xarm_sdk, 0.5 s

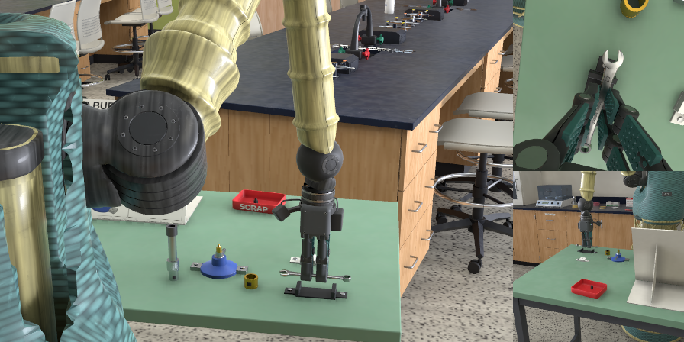R 500 -479 909, 0 2 -100, 98 -21 0, 11. Camera -849 -327 1575, 95 -3 -32, -3 -100 0
arm.set_servo_cartesian([499.9, -479.4, 909.4, 179.9, -0.9, 77.9])
arm.set_gripper_position(82)

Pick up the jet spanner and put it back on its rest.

arm.set_servo_cartesian([497.5, -482.1, 888.7, 180.0, -0.3, 78.5])
arm.set_gripper_position(1)
